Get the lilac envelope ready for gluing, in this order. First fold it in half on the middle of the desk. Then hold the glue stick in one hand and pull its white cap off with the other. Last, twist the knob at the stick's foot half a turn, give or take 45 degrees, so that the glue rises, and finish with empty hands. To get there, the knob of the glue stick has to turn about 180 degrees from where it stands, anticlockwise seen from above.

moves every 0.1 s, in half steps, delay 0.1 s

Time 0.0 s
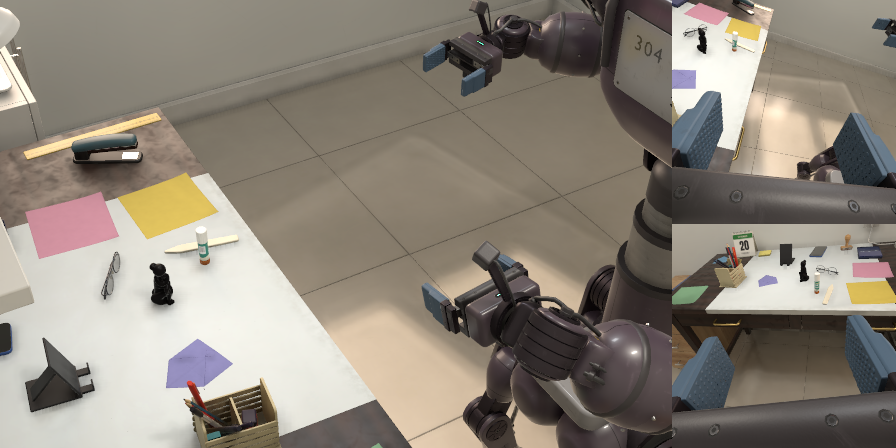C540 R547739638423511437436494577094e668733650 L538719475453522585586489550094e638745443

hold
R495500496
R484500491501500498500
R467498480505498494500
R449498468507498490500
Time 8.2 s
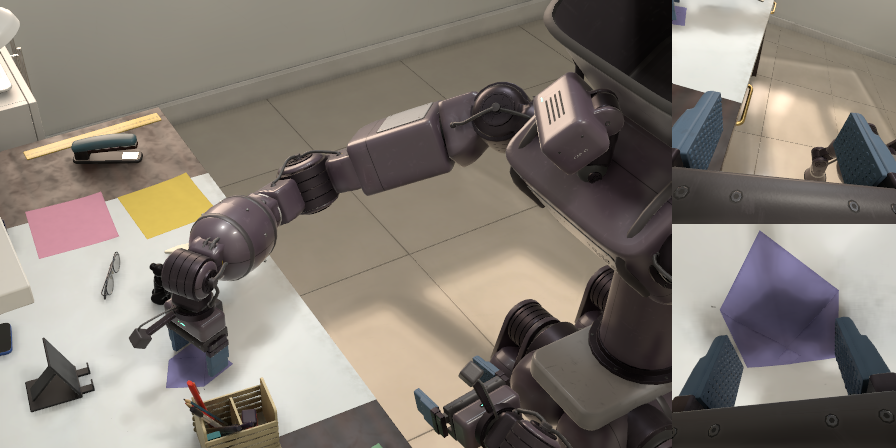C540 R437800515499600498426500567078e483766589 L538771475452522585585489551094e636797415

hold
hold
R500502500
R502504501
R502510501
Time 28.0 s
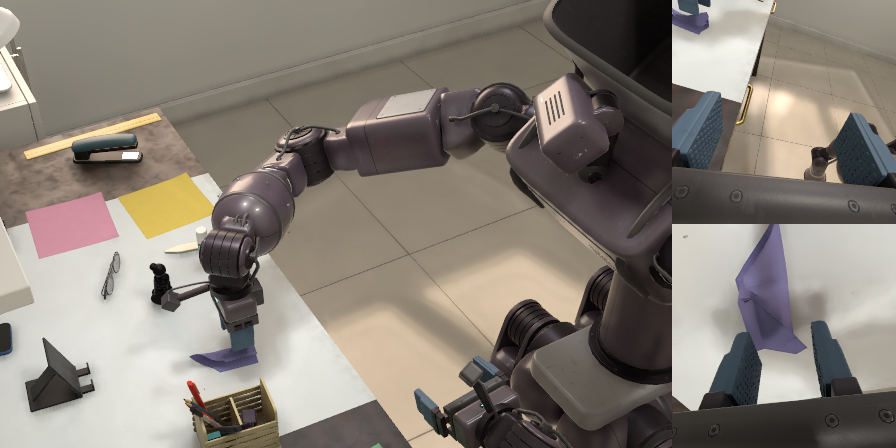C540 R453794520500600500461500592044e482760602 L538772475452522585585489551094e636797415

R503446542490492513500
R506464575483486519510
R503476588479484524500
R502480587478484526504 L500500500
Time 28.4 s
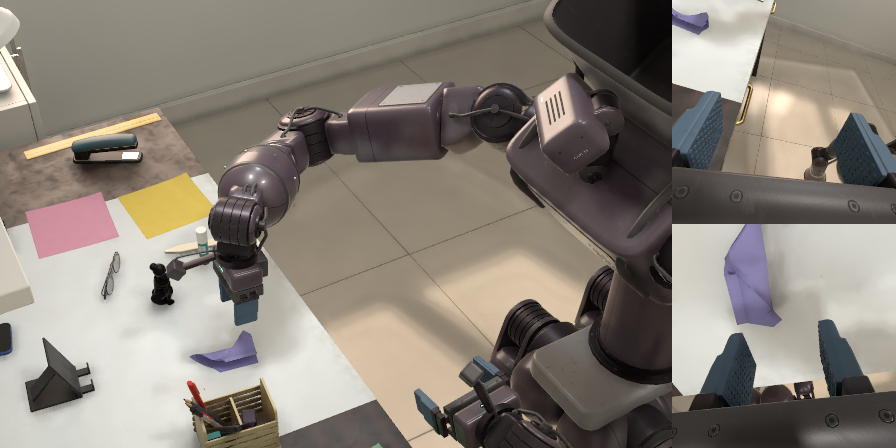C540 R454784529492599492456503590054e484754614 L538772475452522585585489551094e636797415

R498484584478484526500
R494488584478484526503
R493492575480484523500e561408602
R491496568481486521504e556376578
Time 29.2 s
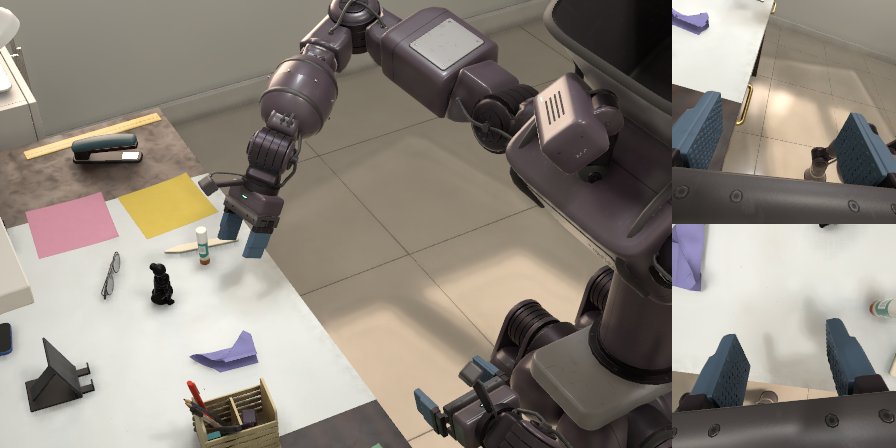C540 R451779562463583459434508575065e507715654 L538771475452522585585489551094e636797415

R475506562480486523500e527412485
R482504547485490516500e516452489
R490502523491496508500
R495502506496498505500
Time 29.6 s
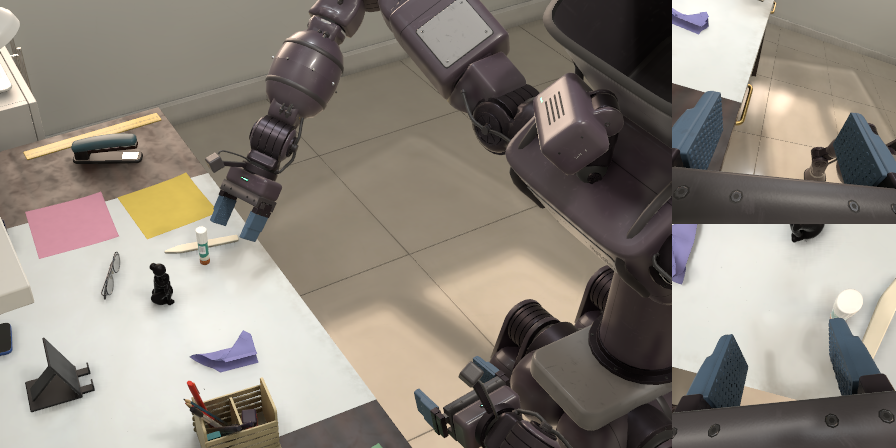C540 R447780574457572445426506566069e512695651 L538772475452522585585489551094e636797415

R495502506498498503500 L500500500
R496502509498498503500
R492500514496498505500e506500502
R489498517498500506500e509510514 Le502496501
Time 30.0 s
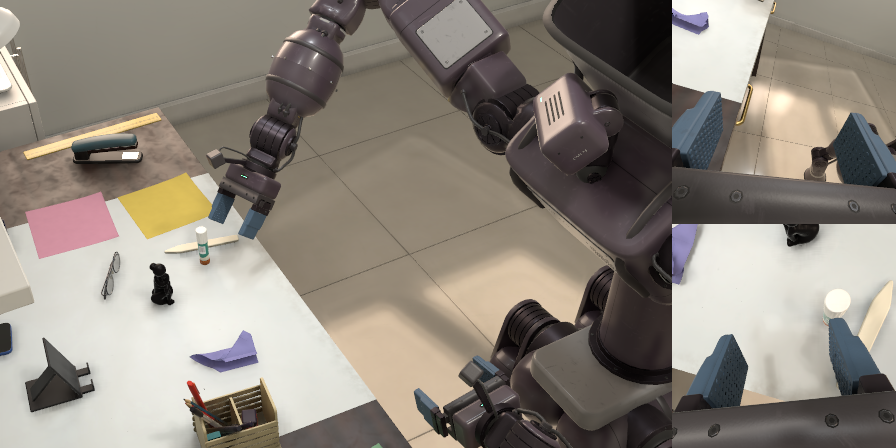C540 R446781576456569443424506565069e513694651 L538772475452522585585489551094e636797415

R492500517498500503500e511520521 Le498498499
R496504509497498500500e508524519
R497504500496496502500e508522519
R500502500496494505500
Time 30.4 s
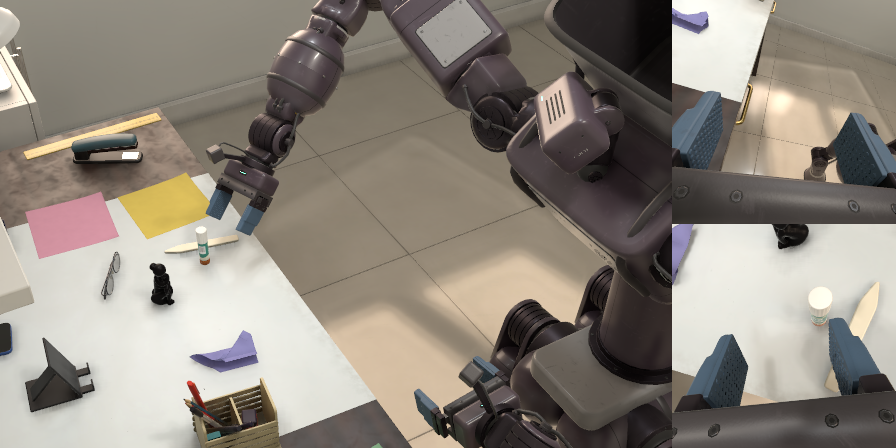C540 R444781579454567441424505565069e514697655 L538772475452522585585489551094e636796415

R497502508
R493502512498498503500
R494500511498498503500
R498502506495496504500
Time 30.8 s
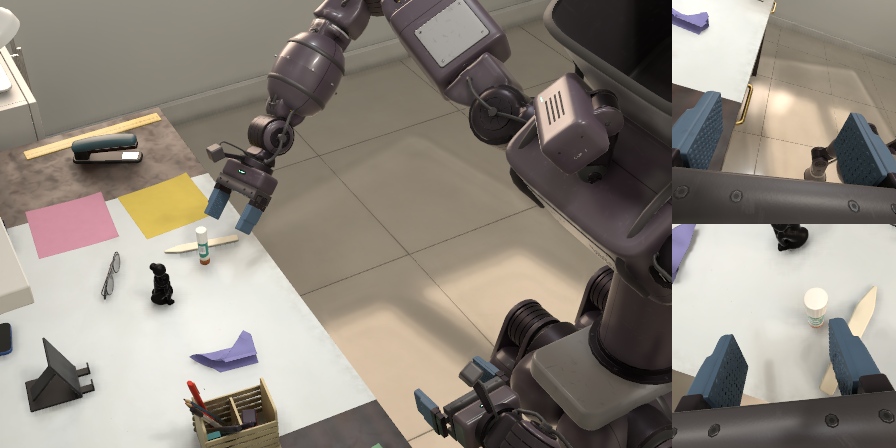C540 R444781580454564439422504563069e516701658 L538772475452522585585489551094e636796415

R499504504495496504500
R495504506496496505500
R494504511496496505500
R494504511496496505500
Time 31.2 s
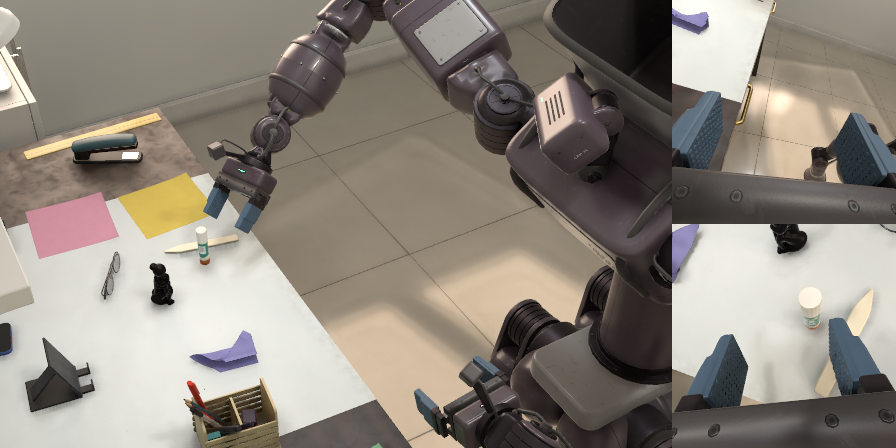C540 R443782582453561436421504561069e517705660 L538772475452522585585489551094e636797415

R493504510496496505500
R493504510496498505500
R494504511496498505500e507516508
R493504512496496505500e507514508
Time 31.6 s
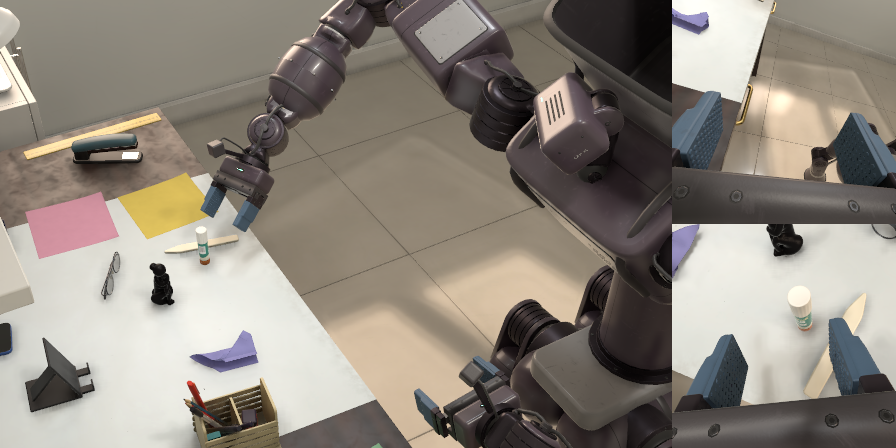C540 R442783584453558433419503559069e519709662 L538772475452522585585489551094e636796415

R493504512496496505500e503510502
R493504510496498505500e504512505
R493508512496496505500e504514505
R491506516492494507500e499510502
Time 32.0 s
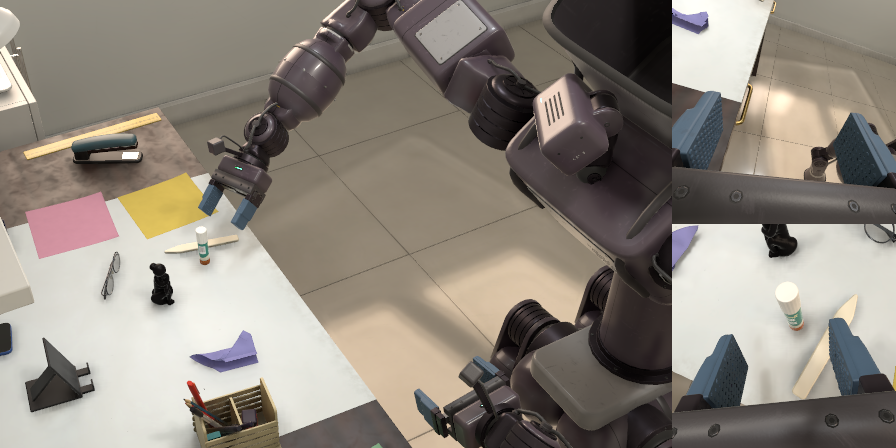C540 R440784587453555431418501557069e520712663 L538772475452522585585489551094e636797415

R489508517492496507500e497504498
hold
hold
hold
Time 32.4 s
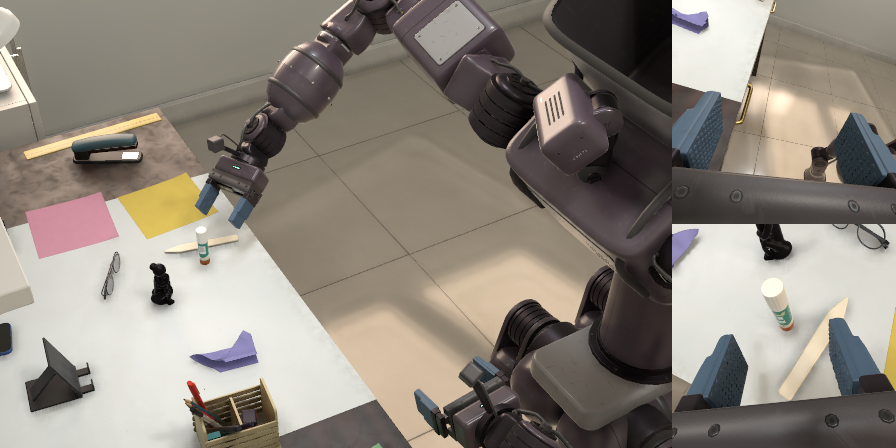C540 R439786589453550427416501554069e520713663 L538772475452522585585489551094e636797415

hold
R498504496500500500492
R494508491502500501483e484492488
R489516484e467482475
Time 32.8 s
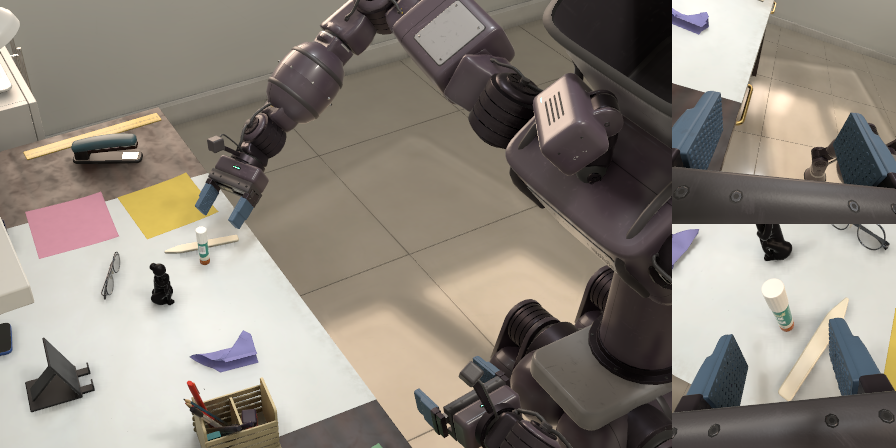C540 R439786589453550427416500555069e519713663 L538772475452522585585489551094e636797415

R487522480
R487528475498502499486
R483532469
R482530471
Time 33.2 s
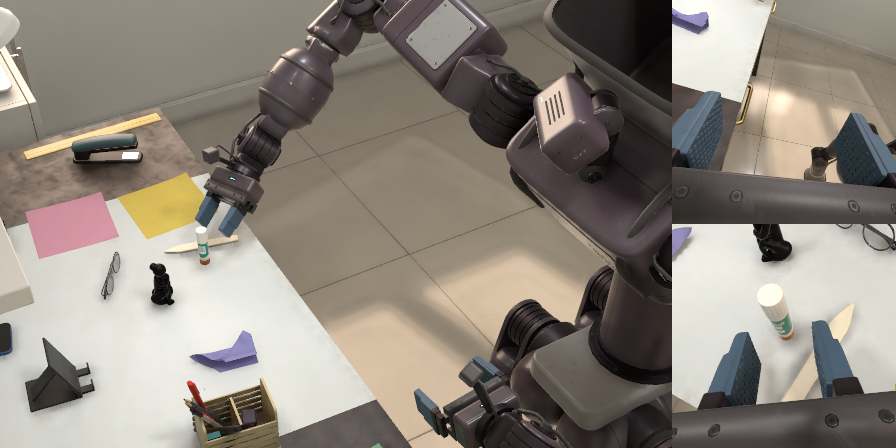C540 R436790585453550427416500555043e511709656 L538772475452522585585489551094e636797415

R485524476502500501500
R492516484502500501474e479504484
R496506492e494508495
R498504499e498506503
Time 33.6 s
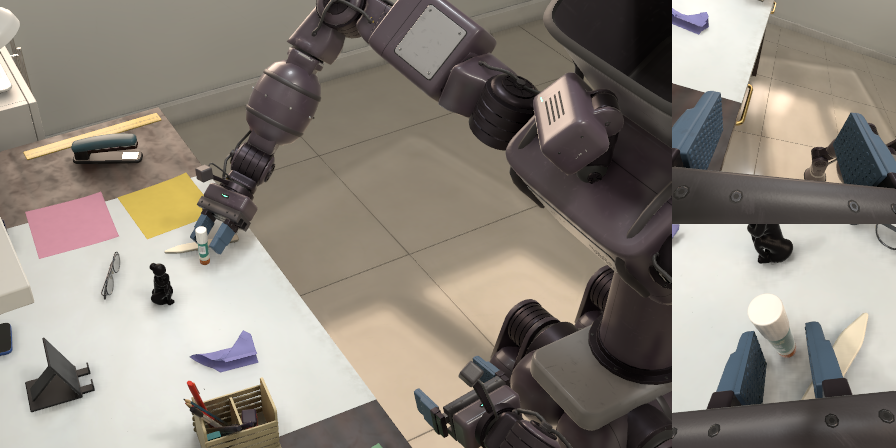C540 R433795579453550427416500555029e502708648 L538772475452522585585489551094e636797415

hold
hold
R500500500
R500500500500500500491
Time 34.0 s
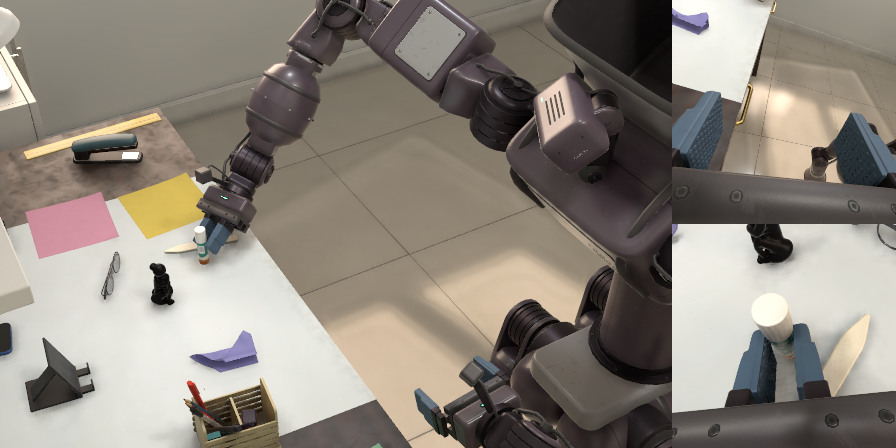C540 R433795579453550428416500555018e502709648 L538771475452522585585489551094e636797415

R500500500500500500491
R500500500500500500491
hold
hold
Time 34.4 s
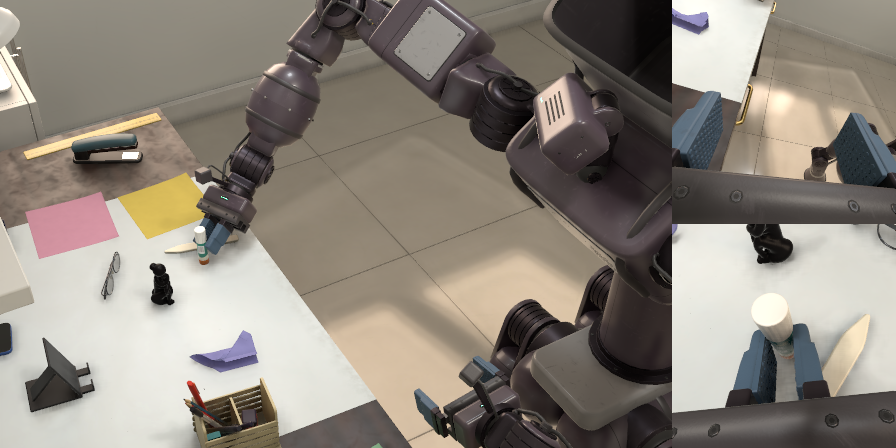C540 R433795579453550428416500555018e502709648 L538772475452522585585489551094e636797415

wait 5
R504472495500498500500 L491498506498500499491
R513446487500494500500 L478494516496498499483
R539444462498482499500 L461486531494496498500
R567462435498470499500 L444484543492492497474
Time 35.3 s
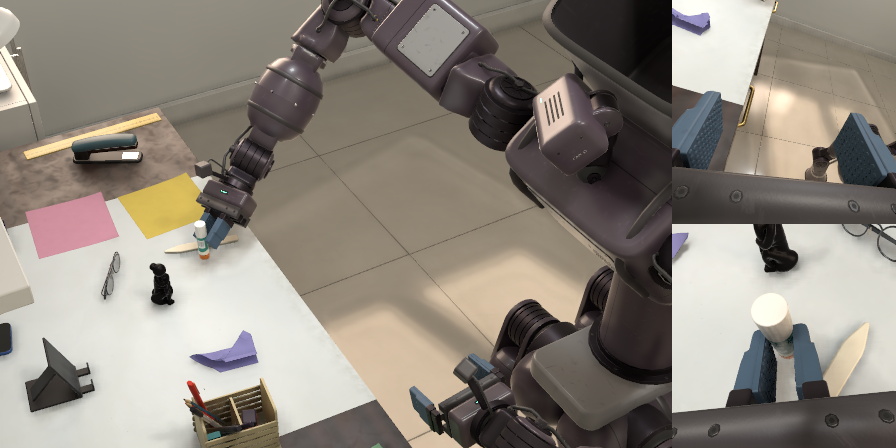C540 R434790578454550427415500553018e506708651 L535771476452524585585489551094e633796414

R576474420500462500500 L427482553488490496500
R577478418500460500500 L420476559485490496491e380488509
R576478414498460499500e483500487 L414474563485490496500
R573482415498462499500e473504479 L414476563488490496492
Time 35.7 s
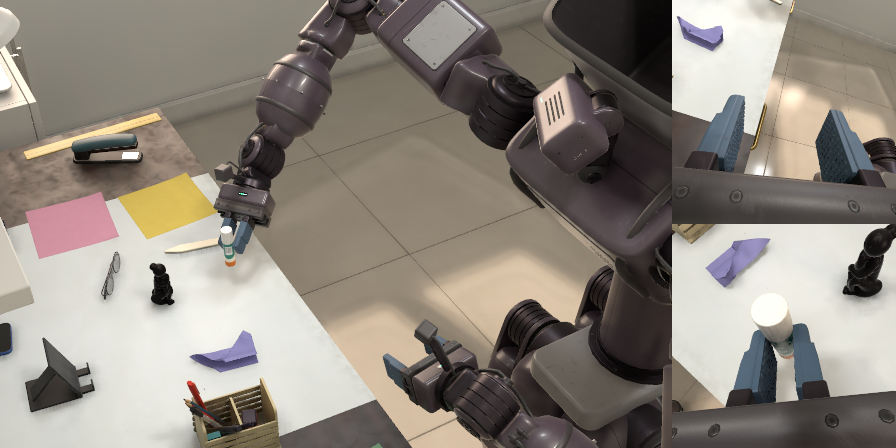C540 R449783562473550418405500531018e507707652 L521767487448532579582492557059e611794414

R568488414500462500500e464502468 L413476562488488496500
R567486413500460500500 L414472563485488496495
R564488410500460500500 L416474564485490496500
R558494411500462500500 L415478561486490495500
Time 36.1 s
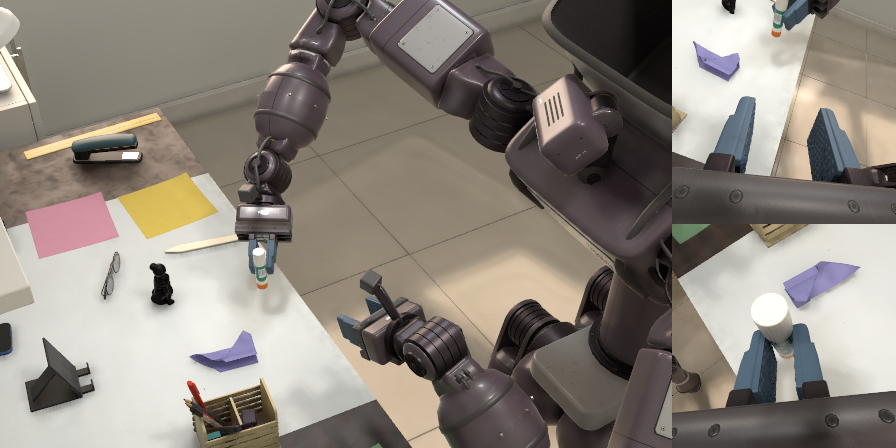C540 R464779543498550413400500502018e500707646 L502761501443541571577495564046e585789422

R549496419498466499500 L424480553488490496500
R539496432498472499500 L438480545490490497500
R526498452500480500500 L459486531493494500500
R515500471500488500500 L475494519496496499500
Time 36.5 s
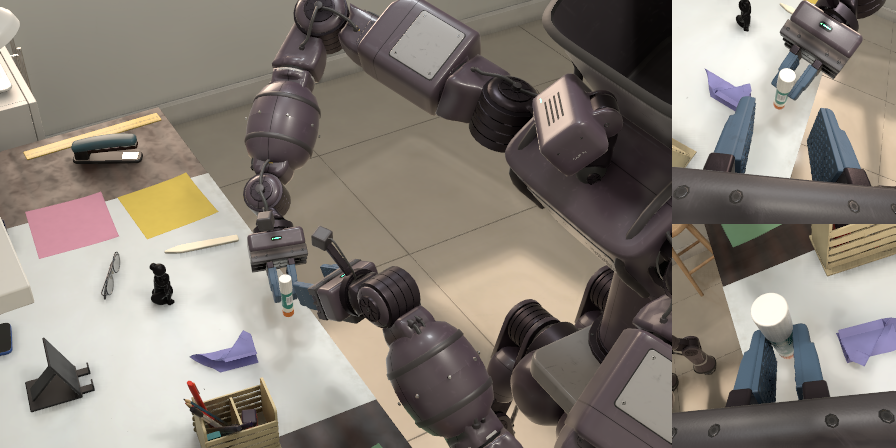C540 R475778525520550416403500477017e490707632 L486757513440548563572499569046e565781433

L490496507
hold
R500500500500500500500 L500500500
hold
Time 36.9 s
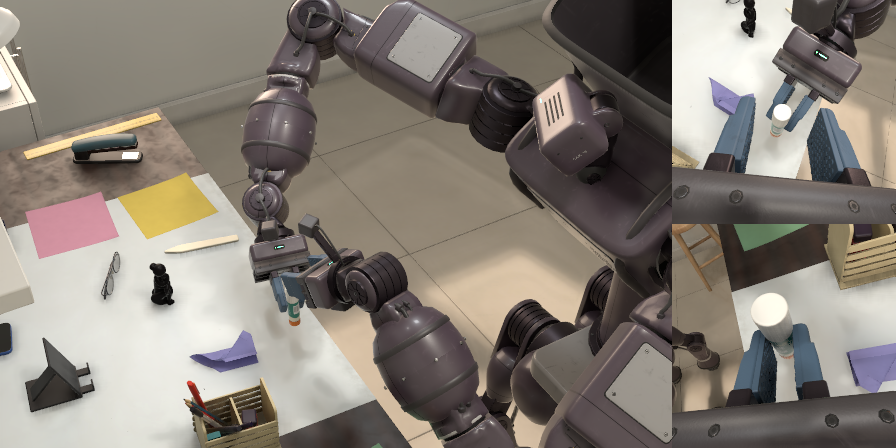C540 R477778522525550417404500471017e488708629 L483756516439550561571500571046e562779435

L500502500500500500497
L498504503
L495510506
L490522513
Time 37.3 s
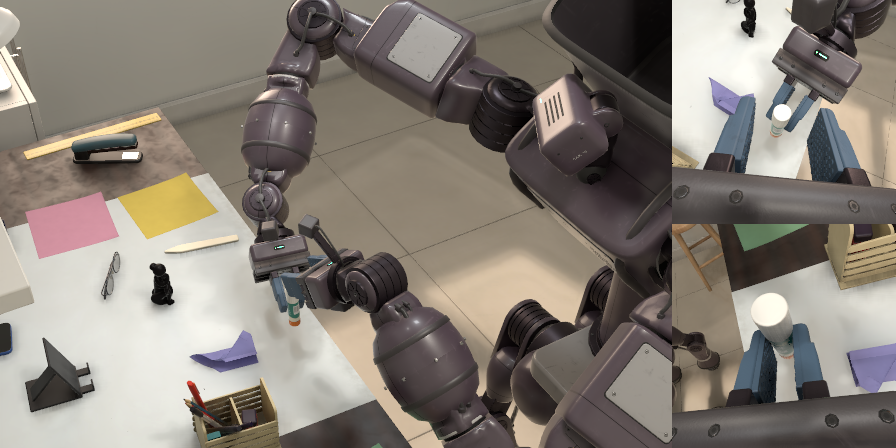C540 R477778521525550417404500471017e488708629 L482756516439550561571500571046e562780436

L484534518500500500493
L480540523
L482540524
L485536519
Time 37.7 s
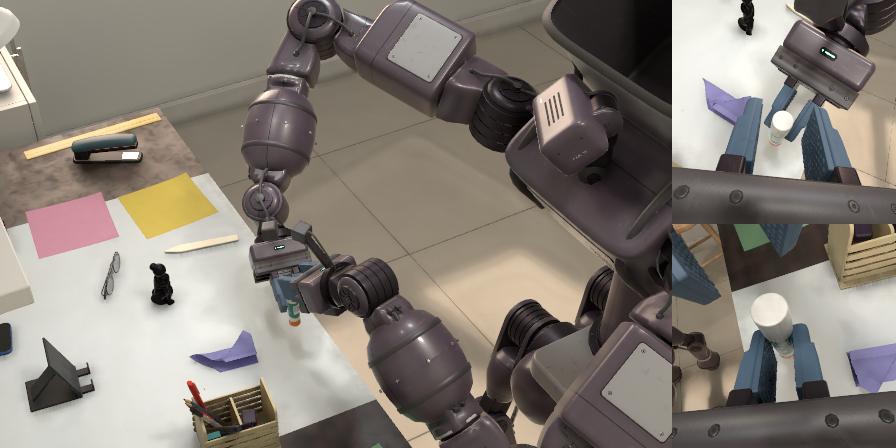C540 R477778521525550417404500471017e488708629 L479763520439550561571500571036e562782439

L489526514500500500480
L494514508
L498504503
L499504502
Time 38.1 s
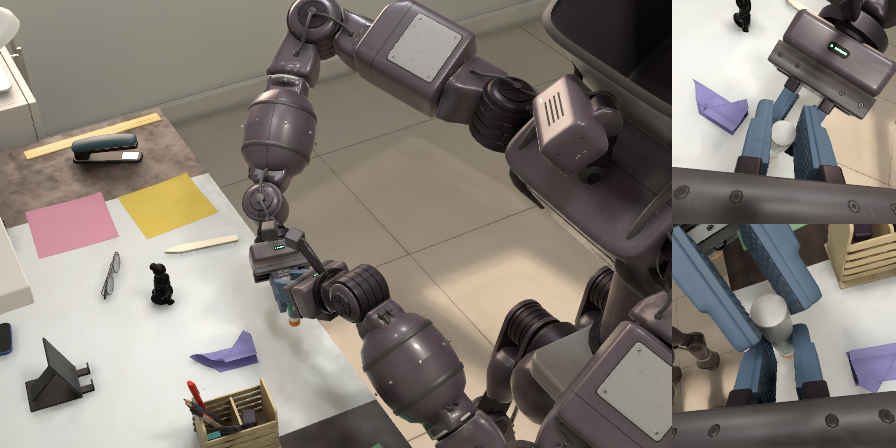C540 R477778522525550417404500471017e488708629 L477768523439550561571500571020e562784442

L499504502500500500490
L499504502500500500490
L499502502500500500490
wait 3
L499500502
L499494502
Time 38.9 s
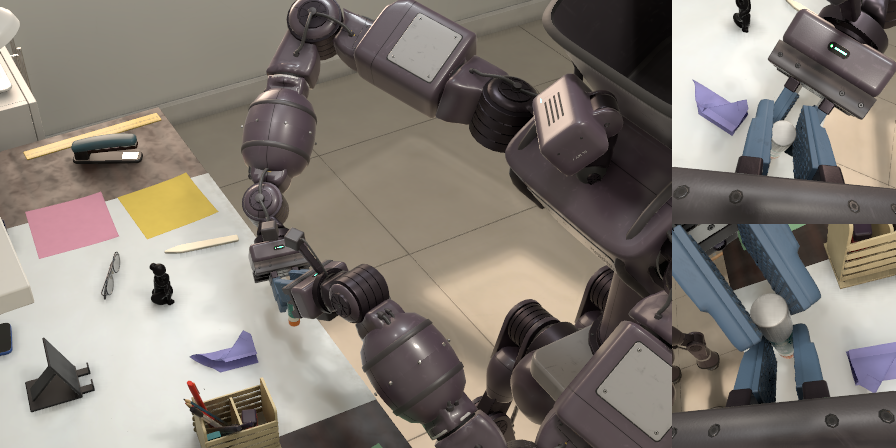C540 R477778522525550417404500471017e488708629 L477768523439550561571500571020e562785442

L499486502
L499478502
L499470502
R503508500 L499462502
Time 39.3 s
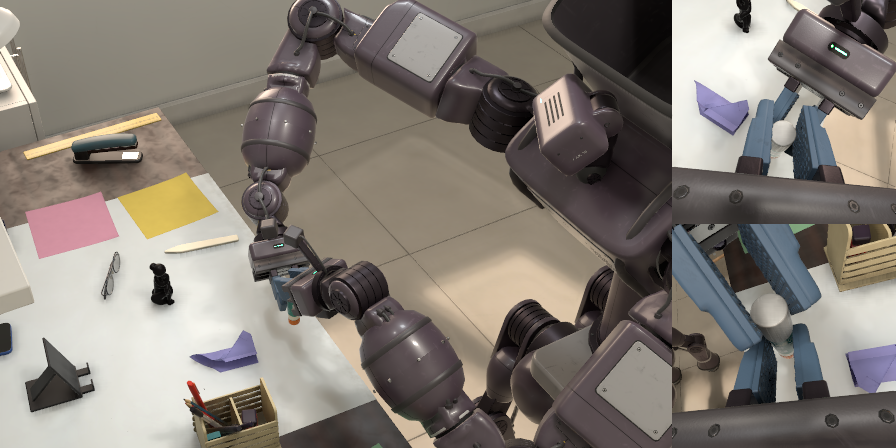C540 R477777521525549416404500471017e488708629 L477767523439551561571500571020e561783442

L500462503
L501478498
L501492498
hold
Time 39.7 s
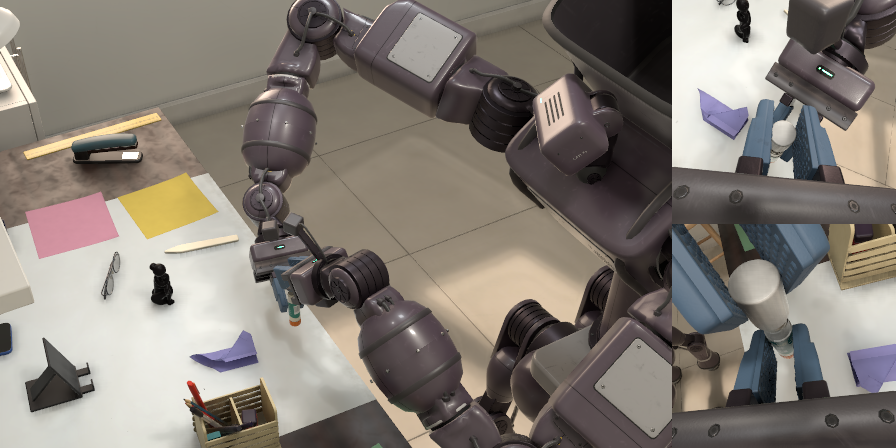C540 R477778521525550417404500471017e488708629 L477761523439550561571500571020e559781442

hold
hold
L506504492
L515510481500498500500
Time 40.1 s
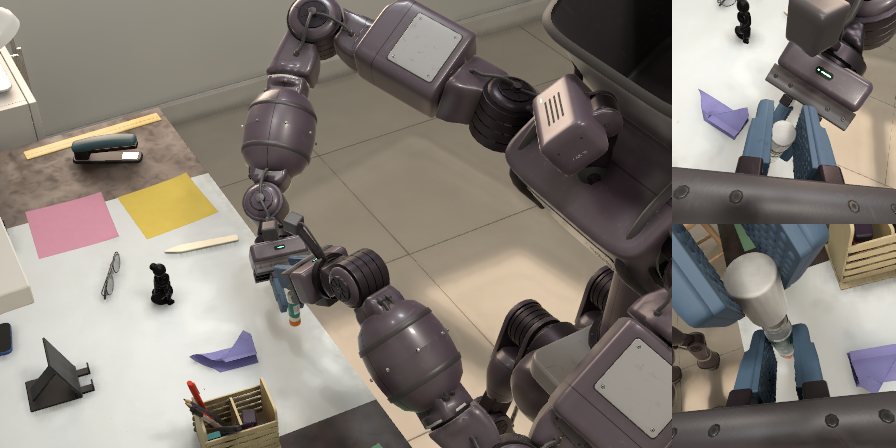C540 R477778521525550417404500471017e488708629 L477761523439550561571500571020e558781442

L527524465500494500500
L535540454500492500500
L539562449500492500500
R500498500500500497500 L538580451500492500500
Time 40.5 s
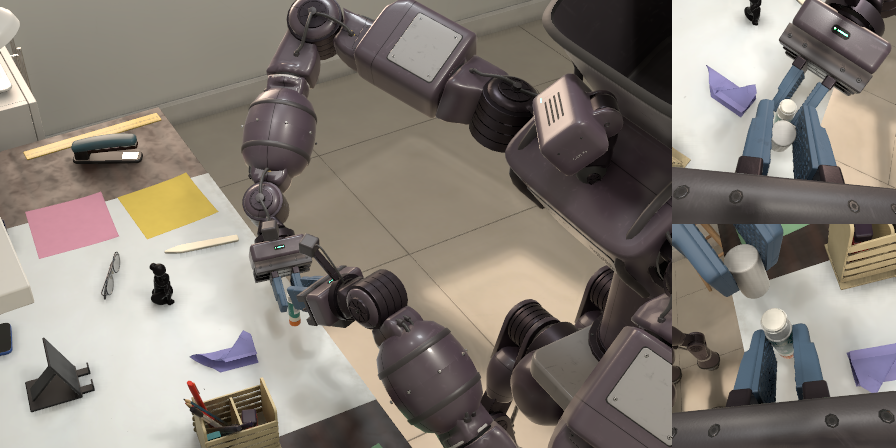C540 R477778521525550417404500471017e488708629 L483767515436550559568500574020e566785437

R499496502496502492500 L530594457500490500500
R499494502494504485500 L521602466500490500500
R499490504490508477500 L511598478500492500500
R498484503487510470500 L505586486500494500500
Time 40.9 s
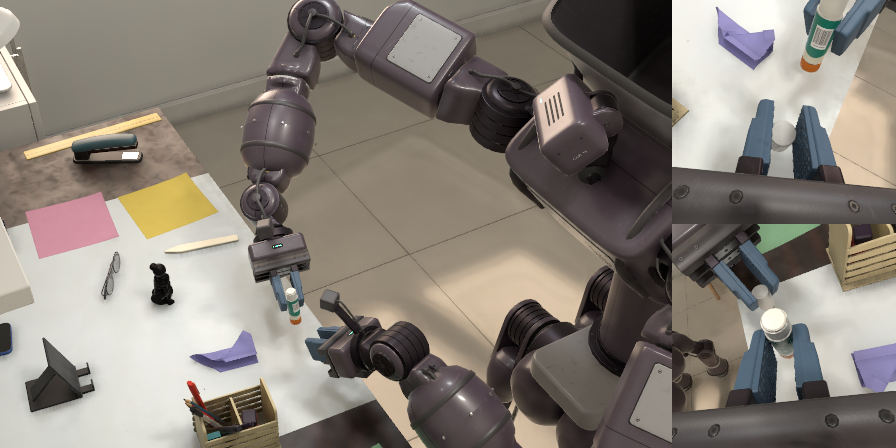C540 R477777522527545415404507473017e488709629 L489788506432550554563500578020e582796432

R496484505487510467500e502512507 L502560494498496499500
R496484505487510467500e502508504 L501538496
R498484506485510466500 L500518497
R498486506485512466500 L500508500
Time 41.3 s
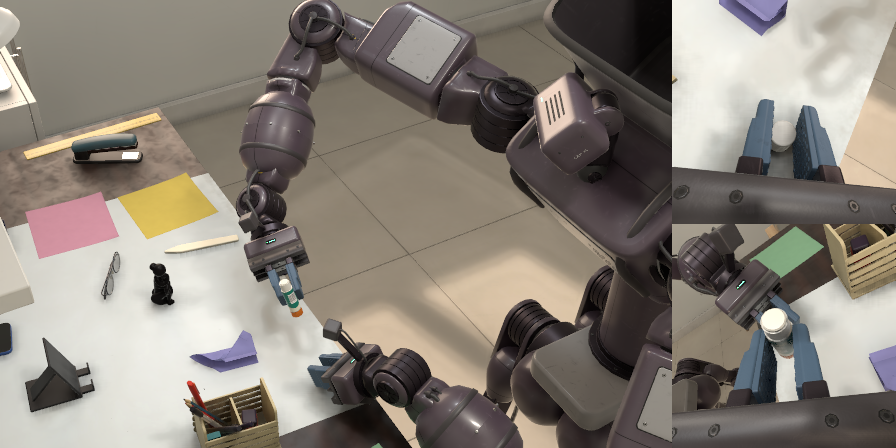C540 R477773523530529409406528479017e489711632 L489799505431550552561501580020e589801434

R495486506485512466500
R495484506485510466500
R495482506485510466500
R494482505487510465500
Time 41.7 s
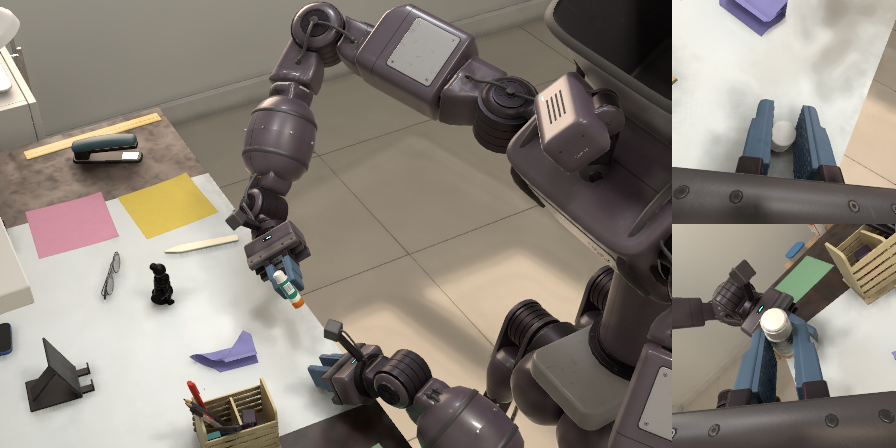C540 R476770524528512405415549482017e490714634 L489799505431549553561501580020e590801434

R495484506487510465500 L500508500500500497500
R495484506485512466500
R494484505487512467500
R494484505487510467500 L500508500500500497518
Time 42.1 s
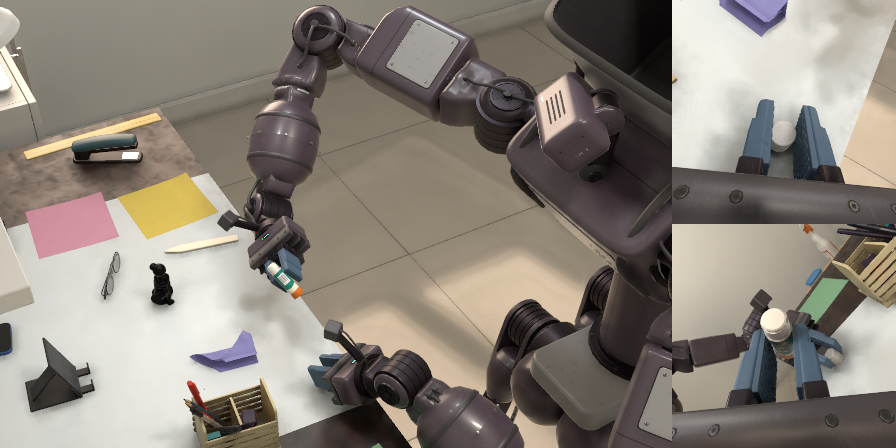C540 R475767526520495402429568482017e490717635 L489799505431549553561500580020e590801434

R495482506485510466500e502502504
R494484508485510466500e500500500 L500508500500500497520
R492486507487510470500
R494490505489508474500 L499504502498500499500
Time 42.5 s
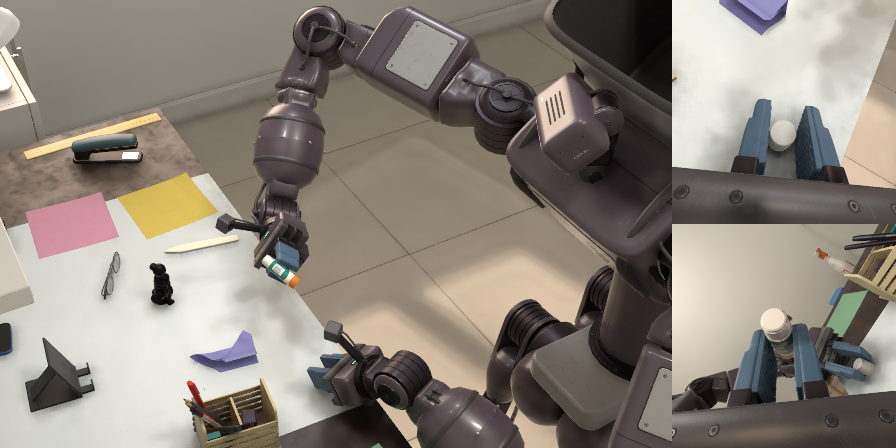C540 R474763527510481402446582479017e491718636 L490800505431549553560500580031e590801434

R496490505492506481500 L499496502
R499494502494504488500
R500498500
hold
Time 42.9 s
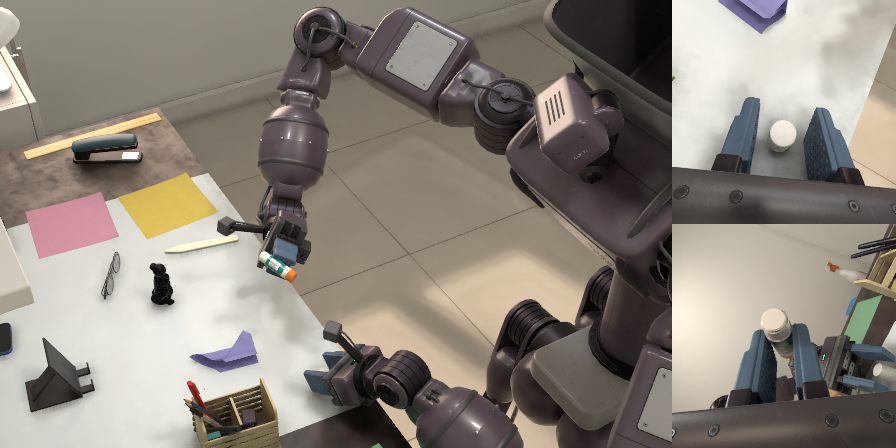C540 R473762528504475403456587476017e491718637 L489800505431550552561500580040e590801434

hold
hold
R500502500501500498500 L509476492
L515452487503500500500
